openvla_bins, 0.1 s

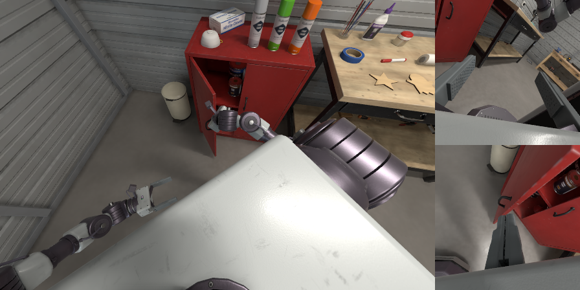R -21 -140 749, -27 -22 94, 55 -83 -4, 0. L -204 193 637, 90 -35 26, 43 56 -71, 104. Camera 1407, 0 -46 -89

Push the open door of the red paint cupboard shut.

119 114 131 127 128 135 0 128 128 128 128 128 128 255
